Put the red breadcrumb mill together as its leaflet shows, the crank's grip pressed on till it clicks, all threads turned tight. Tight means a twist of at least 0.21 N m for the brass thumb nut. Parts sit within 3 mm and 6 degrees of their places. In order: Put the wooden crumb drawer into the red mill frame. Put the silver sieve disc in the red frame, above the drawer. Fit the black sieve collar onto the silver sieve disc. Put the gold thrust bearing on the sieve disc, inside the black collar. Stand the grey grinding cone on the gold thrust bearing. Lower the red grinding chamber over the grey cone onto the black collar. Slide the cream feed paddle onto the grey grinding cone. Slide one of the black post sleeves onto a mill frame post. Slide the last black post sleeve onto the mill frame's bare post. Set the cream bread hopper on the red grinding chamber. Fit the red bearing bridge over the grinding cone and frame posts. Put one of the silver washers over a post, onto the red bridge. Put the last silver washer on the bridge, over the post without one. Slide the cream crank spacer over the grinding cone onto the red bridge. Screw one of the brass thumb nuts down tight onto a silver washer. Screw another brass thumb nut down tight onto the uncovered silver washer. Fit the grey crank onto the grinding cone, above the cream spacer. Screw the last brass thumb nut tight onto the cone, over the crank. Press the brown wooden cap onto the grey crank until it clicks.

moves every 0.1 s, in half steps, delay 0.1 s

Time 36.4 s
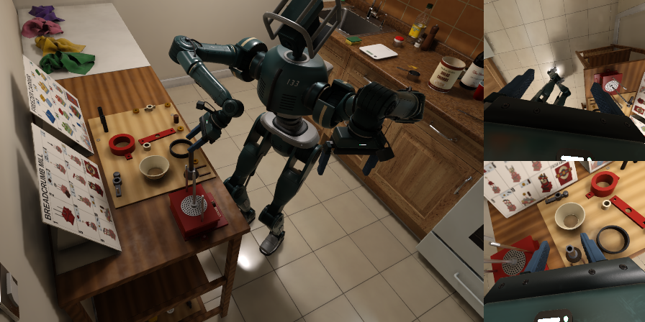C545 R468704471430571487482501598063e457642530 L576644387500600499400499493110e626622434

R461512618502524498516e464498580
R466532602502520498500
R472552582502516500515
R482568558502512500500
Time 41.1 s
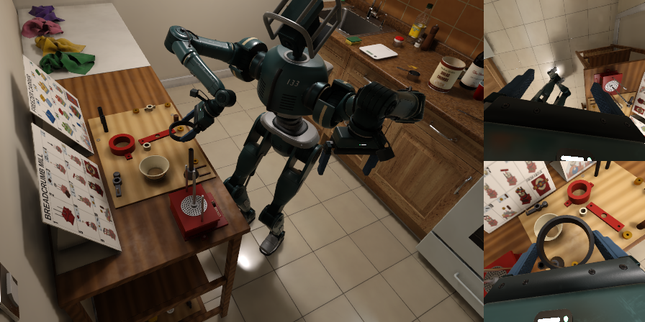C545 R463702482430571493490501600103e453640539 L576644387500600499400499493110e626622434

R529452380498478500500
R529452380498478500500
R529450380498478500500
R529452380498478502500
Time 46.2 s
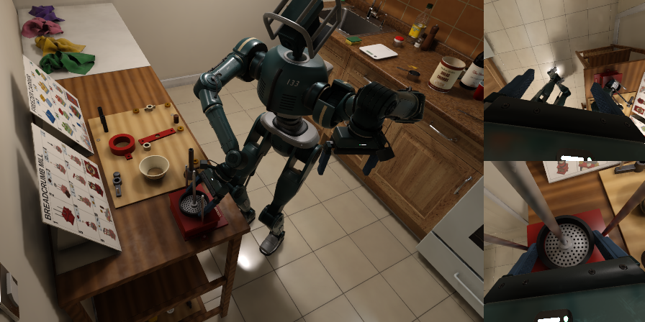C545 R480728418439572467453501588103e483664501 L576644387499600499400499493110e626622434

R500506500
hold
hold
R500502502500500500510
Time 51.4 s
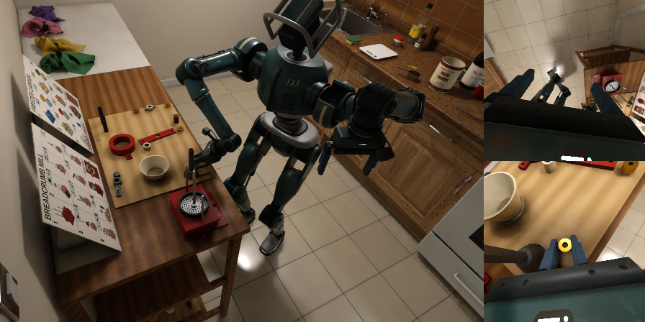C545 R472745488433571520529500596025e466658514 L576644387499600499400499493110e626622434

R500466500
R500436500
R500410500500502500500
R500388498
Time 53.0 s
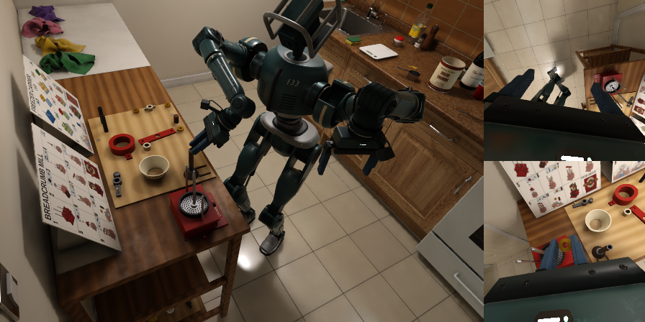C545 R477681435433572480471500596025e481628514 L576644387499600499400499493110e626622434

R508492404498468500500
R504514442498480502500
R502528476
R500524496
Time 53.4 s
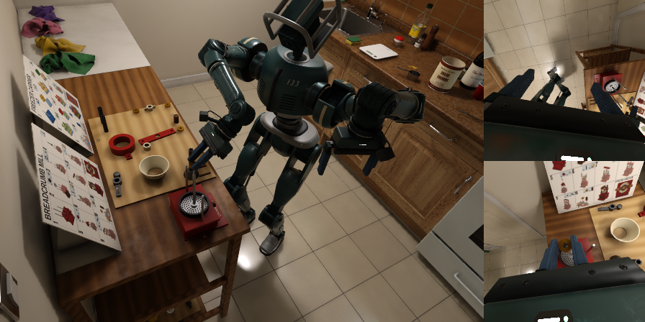C545 R479681419438571467453500588025e487635507 L576644387499600499400499493110e626622434

hold
R500502500
hold
hold
hold
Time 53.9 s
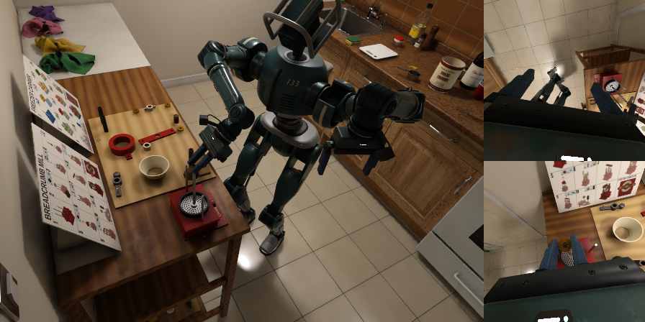C545 R479683418438571467453500588025e487636506 L576644387499600499400499493110e626622434

R502510500
R502518500502500498500
R500524500
R500526500
R500522500
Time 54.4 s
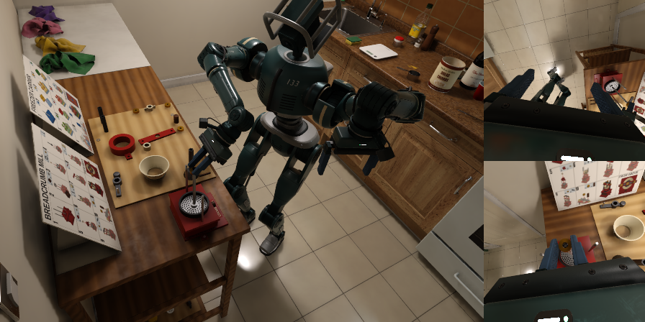C545 R479686418439572468453500588025e487638506 L576644387499600499400499493110e626622434

R500514500
hold
R500502500
hold
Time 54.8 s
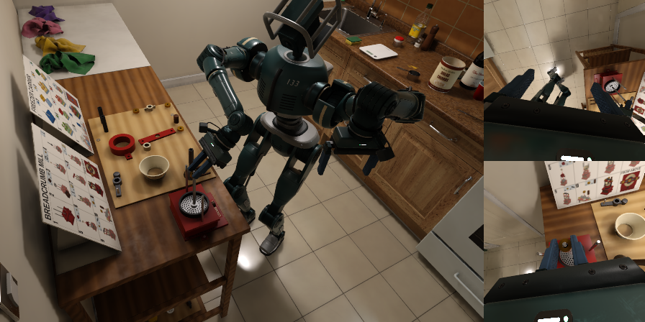C545 R479689418439572468453500588025e486639505 L576644387499600499400499493110e626622434

hold
R500512500
R500526500
R502540500
R502548500
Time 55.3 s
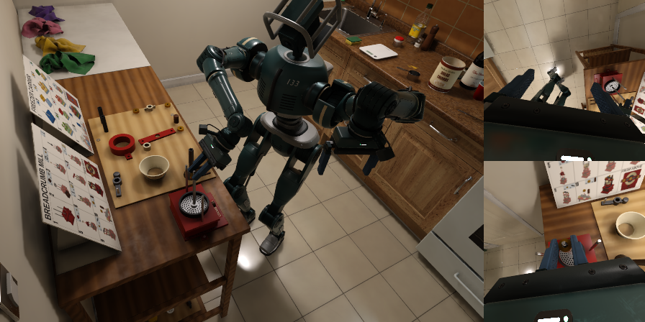C545 R479692418439572468453500588025e486640505 L576644387499600499400499493110e626622434

R500552500
R500552500
R500554500
R500552500
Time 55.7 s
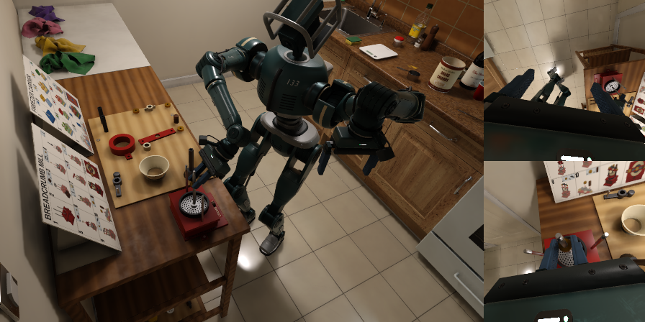C545 R479703418439572468453500589025e485645503 L576644387499600499400499493110e626622434

R500552500
R500552500500498500500
R500552500
R502552500
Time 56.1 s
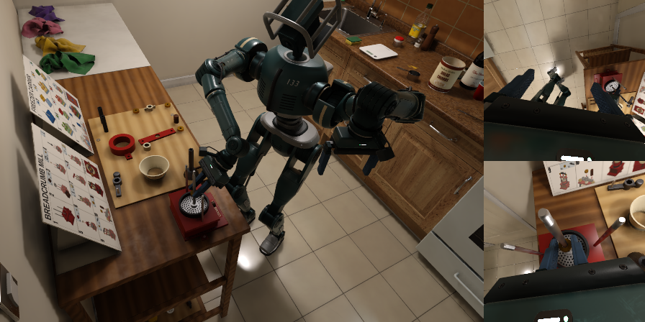C545 R479714418439572467453500588025e485651502 L576644387499600499400499493110e626622434

R502544500
R500536500e496530498
R500526500e494526500
R500516500e496518500
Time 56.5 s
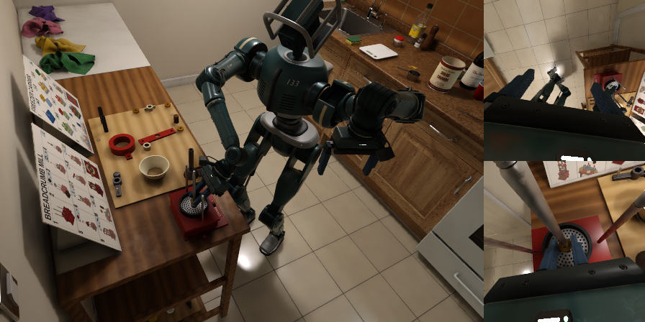C545 R479724418439572467453500588025e485658501 L576644387499600499400499493110e626622434

R500506500e500504500
Re498502502
hold
hold
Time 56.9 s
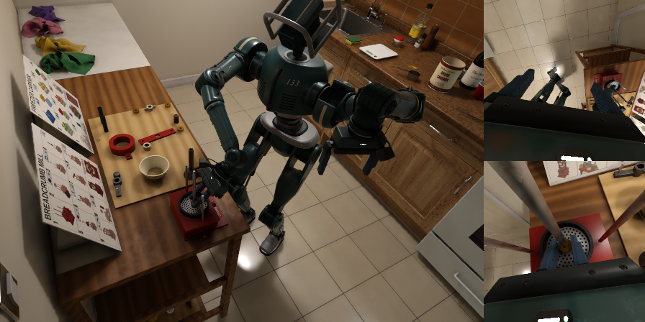C545 R479726418439572467453500588025e485660501 L576644387499600499400499493110e626622434

R500504500500500500511
hold
hold
R500500500
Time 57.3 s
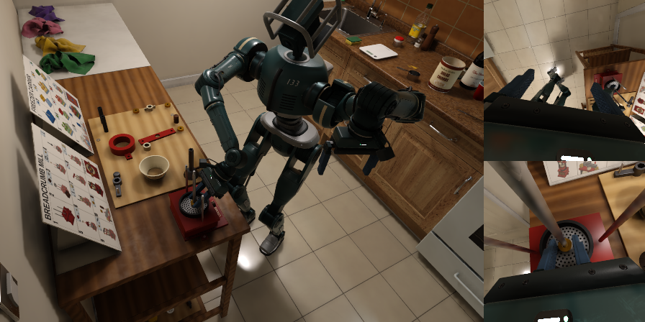C545 R479726418439572467453500588034e485660501 L576644387499600499400499493110e626622434

hold
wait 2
R506490504
R516476508
R526454514
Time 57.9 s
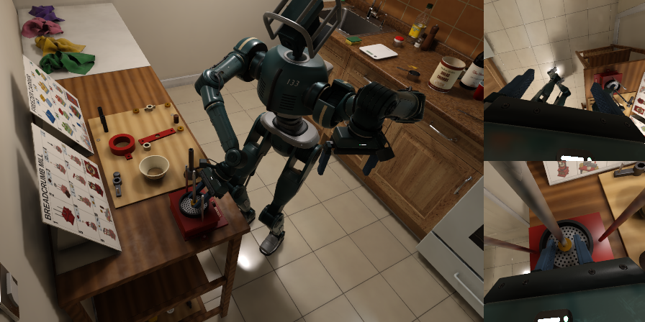C545 R479725418439572467453500588036e485660501 L576644387499600499400499493110e626622434

R532432516
R524408512
R512390508
R504382502
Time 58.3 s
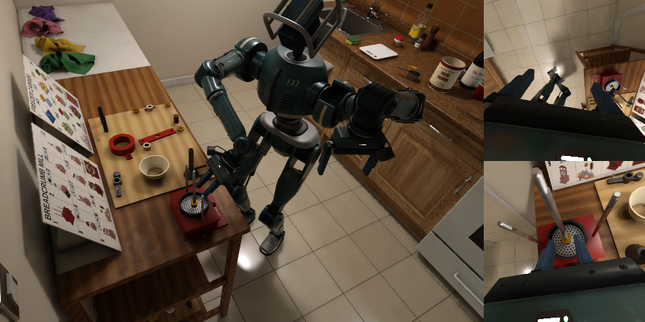C545 R485711421439572466452501588036e484650502 L576644387499600499400499493110e626622434

R502382500
R500394500
R498412500
R498438498
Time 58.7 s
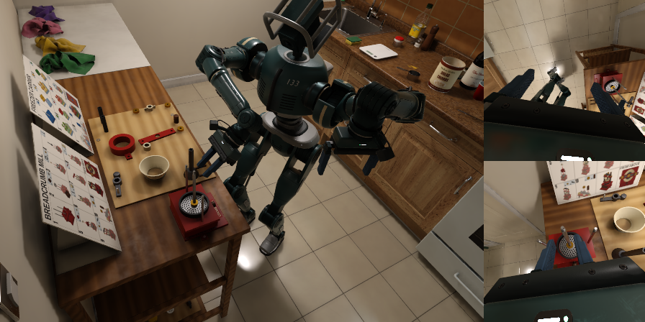C545 R486687422439572467452500588036e485639506 L576644387499600499400499493110e626622434

R498460498
R500482498
R500494500500500500500
R500500500
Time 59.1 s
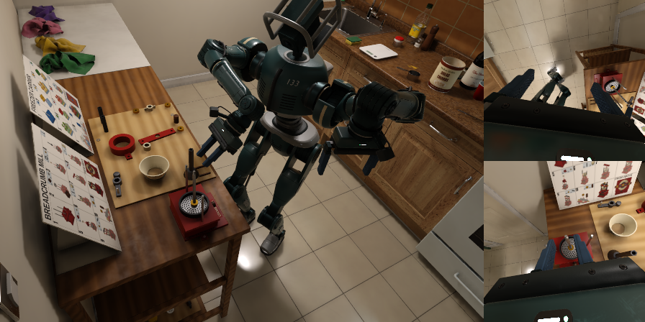C545 R486677422439572467452500588036e486635507 L576644387499600499400499493110e626622434

hold
B500500501
B505503510
B513507527
B522512545
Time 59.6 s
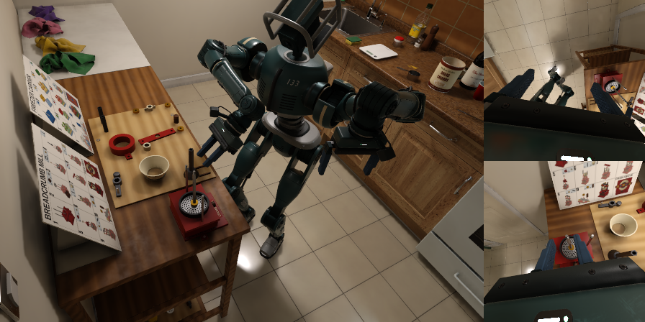C545 R487677421439572466452500587036e487635506 L577644387500600499400499492110e627622434

B527515557
B528516560
B526515555
B520511542
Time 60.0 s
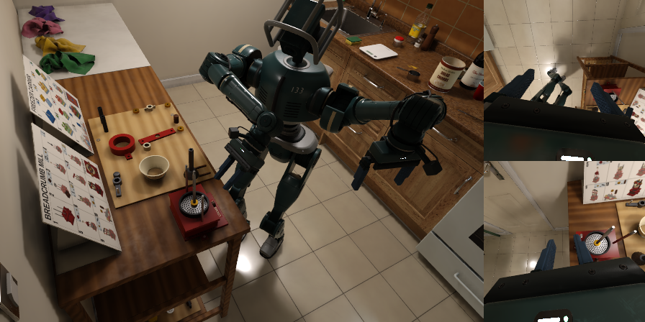C545 R504677397445572457439500579036e491635481 L599645378500600499403499476110e641622432

B511506524
hold
hold
hold
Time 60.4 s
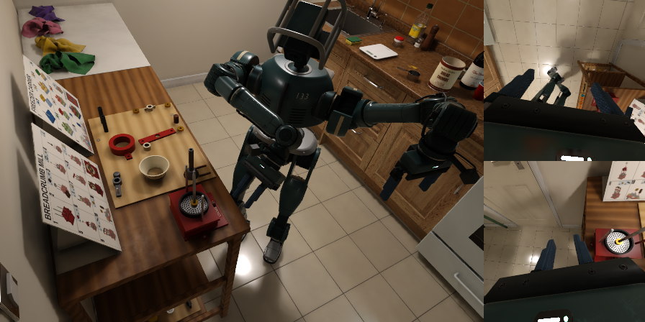C545 R515677385449572453432500574036e495635468 L611645374499600499405499468110e648622432

hold
hold
hold
hold
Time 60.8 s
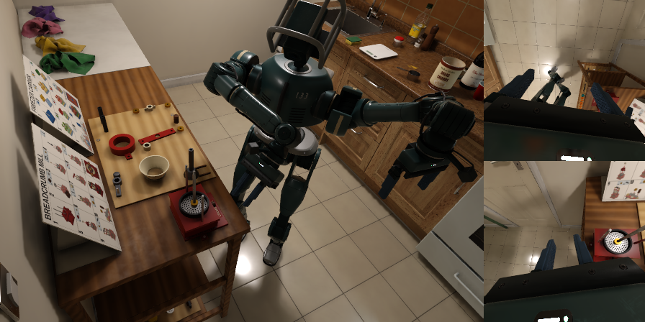C545 R515677386449572453432500574036e494635469 L611645375500600499405499469110e648622432

R492504514500504500500
R484510530502510498500
R470516556502516498500
R458522580502524496500
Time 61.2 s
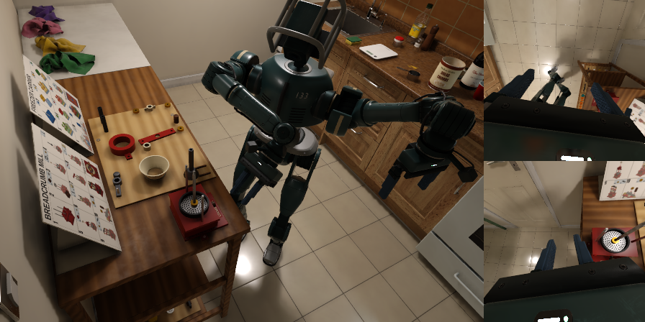C545 R513678389448572455435500576036e492634470 L611644375500600499405499469110e648622432

R446528600504530494500
R441532612504534494500
R439534618504536494500
R439534620504536494500e440482548
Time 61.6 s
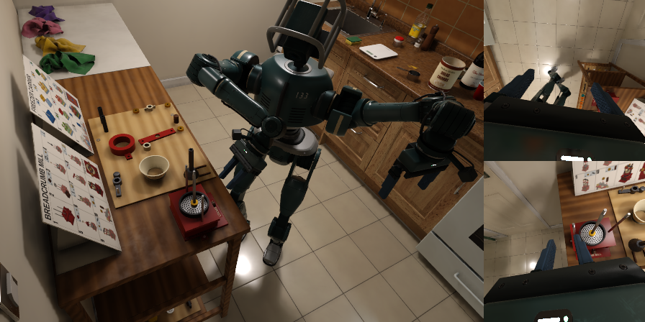C545 R502683409442575467451501587036e479632476 L611644375500600499405499469110e648622432

R439532620504538494500e448472556
R441532620504538494500e446484556
R441534622504538494500e448482562
R439534620504538492500e450482568
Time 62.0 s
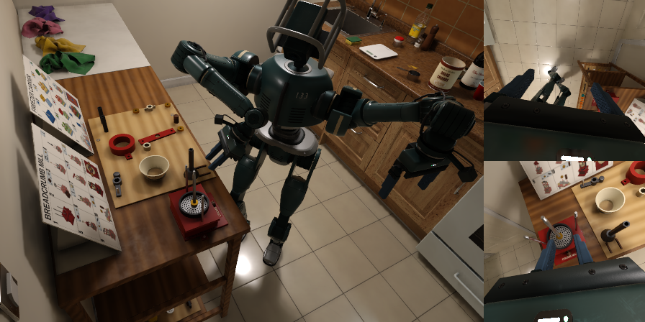C545 R489690434439578484476501597036e466629488 L611644375500600499405499469110e648622432

R441532620504538492500e444496572
R445534616502536494500e438512572
R452544600502530494500e448522558
R464552576502522496500
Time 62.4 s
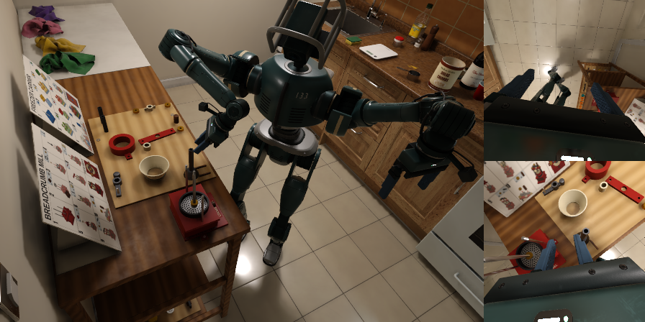C545 R476698459441581500502501600036e454628503 L611644375500600499405499469110e648622432

R480550542502514498500
R494538514502506500504
R500520502
R500508500500500500500
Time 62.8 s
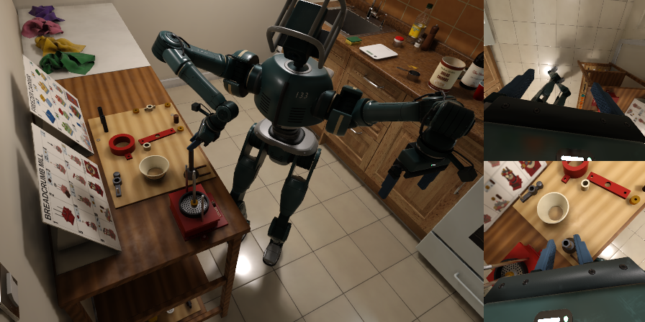C545 R471707469443582507513500599039e448633507 L611644375500600499405499469110e648622432

hold
R500500500
hold
hold
hold
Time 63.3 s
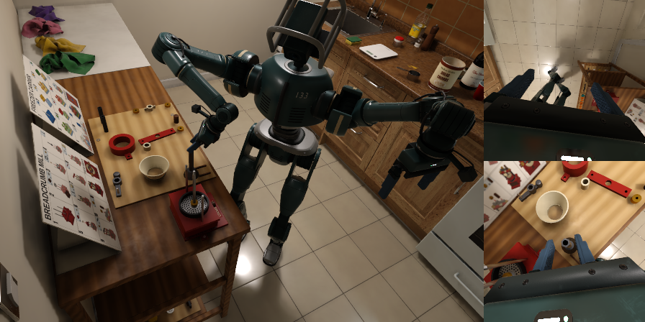C545 R471708469443582508513500599040e448633507 L611644375500600499405499469110e648622432

R498508502498496498500
R496518502498492498500
R496532502
R498540500
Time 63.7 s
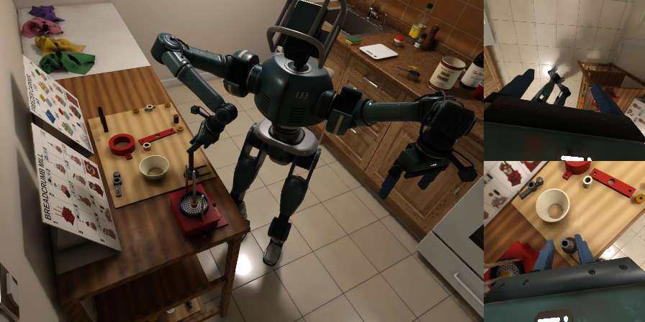C545 R471711470444582505510501600040e447634507 L611644375500600499405499469110e648622432

R500536500
R500528500
R500514500
R500504500
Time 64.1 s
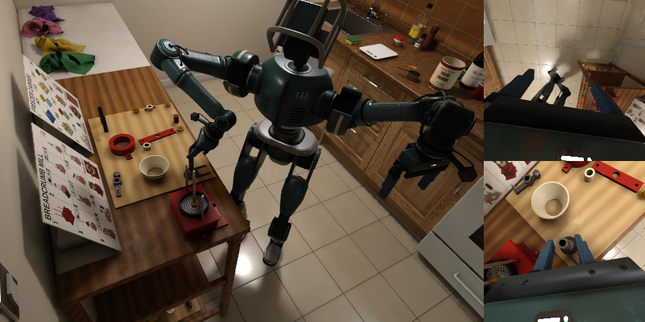C545 R471718470444582505510501600040e447638505 L611644375500600499405499469110e648622432

hold
R500500500500498500460
hold
hold
hold
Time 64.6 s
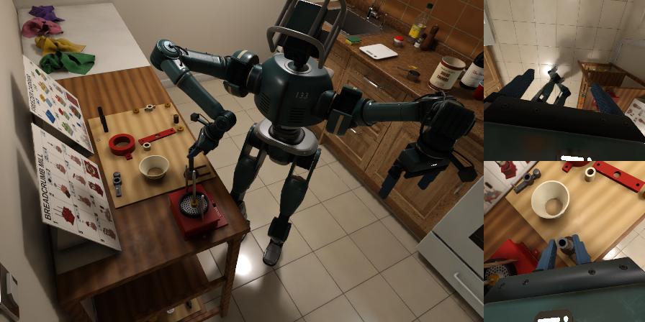C545 R471718470444582504509501600027e447638504 L611644375500600499405499469110e648622432

hold
hold
hold
hold
R500484500
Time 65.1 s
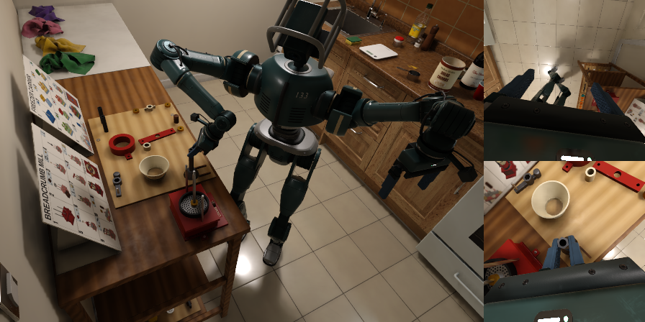C545 R471718469444582504509501600017e447638504 L611644375500600499405499469110e648622432

R500466500
R500434498e504462530
R500408498e508452540
R502382498e510448546
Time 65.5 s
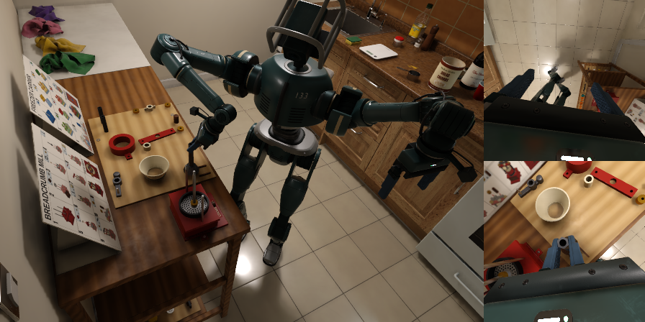C545 R471709469444583505509500600017e447635508 L611645375500600499405500469110e648622432

R502372496498500500500e512450548
R502370482498496500500e528436542
R504374462498488502500e538436526
R510388436498480502500e540450500
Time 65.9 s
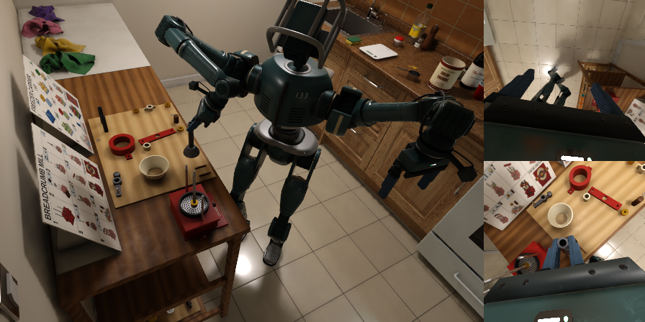C545 R471682467445583503507500600017e450623518 L611644375500600499405499469110e648622432

R514402412498472502500e548454484
R516420394498466502500e550462468
R517432382496460502500e544478454
R517440378496458502500
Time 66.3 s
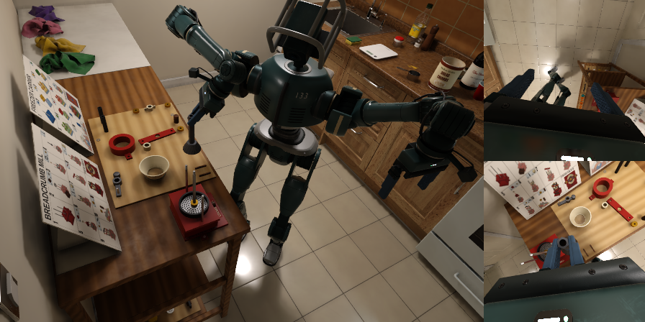C545 R474663448445583491485501599017e460613515 L611644375500600499405499469110e648622432

R517444378498460502500
R517460390498464502500
R516480408498470500500
R508504446498480500500
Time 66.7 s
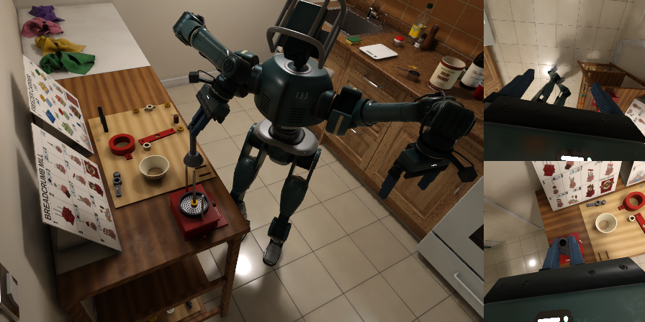C545 R478653424449583475458501591017e468613503 L611645374500600499405499469110e648622432

R502522480
R500520498
hold
hold
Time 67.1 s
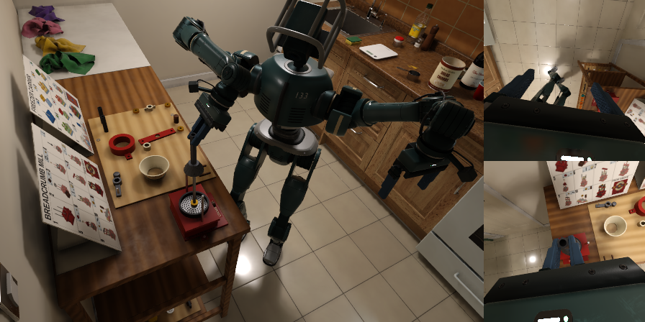C545 R479656419451583472453502588017e468615499 L611644375500600499405499469110e648622432

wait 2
R502500500502500502500
R504504500
R504514500502500502500
R502522500500500502500
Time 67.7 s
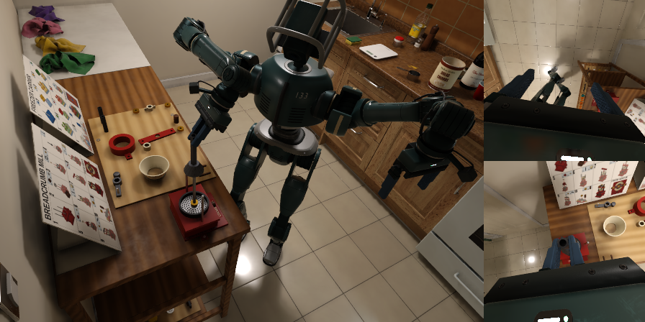C545 R479657419451583473453501588017e469615498 L611644375500600499405499469110e648622432

R500522500
R500516502
R502510502
R502508502
